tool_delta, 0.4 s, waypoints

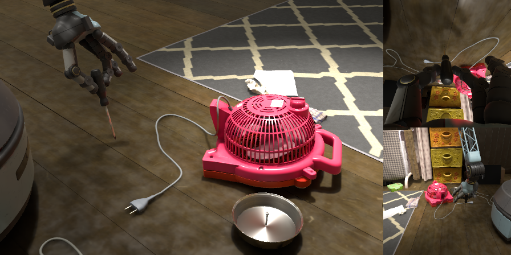R -228 500 1011, 40 88 -26, 55 -1 84, 21, tips 0 -25 175, 30 95 176, 0 19 177, -30 94 176. Camera 707, 1 53 85, 100 -1 0

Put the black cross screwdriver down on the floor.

R550492547502502503485t500505499i500500500m500492497r500501500
